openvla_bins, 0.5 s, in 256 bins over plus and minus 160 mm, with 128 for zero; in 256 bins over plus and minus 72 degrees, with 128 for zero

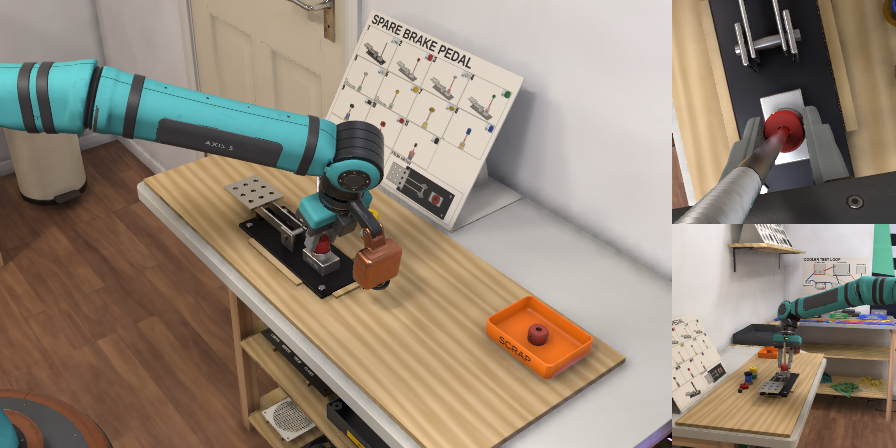R -25 25 1392, -24 55 80, 81 -34 48, 29. Camera 887, -1 -82 -57

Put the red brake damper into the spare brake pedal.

128 128 129 128 128 128 104
